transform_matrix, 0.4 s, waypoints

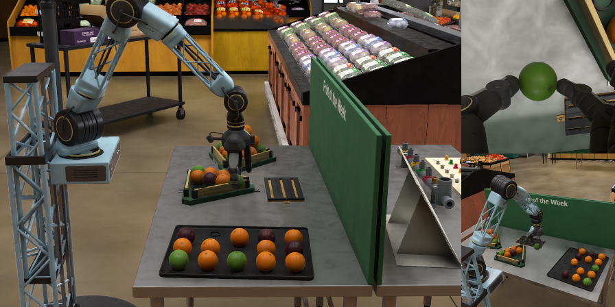R 618 -153 120, 1 5 -100, 22 97 5, 47, tips 0 -36 176, 30 94 176, 0 34 178, -30 95 176. Base. Camera 487 -2325 845, 5 96 -28, 100 -5 -1
matrix: -0.976 0.218 0.009 0.618 0.218 0.975 0.045 -0.153 0.001 0.046 -0.999 0.120; gripper: 0.047; thumb: 0.000 -0.036 0.176; index: 0.030 0.094 0.176; middle: 0.000 0.034 0.178; ring: -0.030 0.095 0.176
base: 0.000 0.000 0.000

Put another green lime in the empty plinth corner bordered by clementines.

matrix: -0.999 0.045 0.001 0.624 0.045 0.999 0.005 -0.023 -0.001 0.005 -1.000 0.117; gripper: 0.032; thumb: 0.000 -0.031 0.174; middle: 0.000 0.024 0.175; ring: -0.030 0.095 0.177
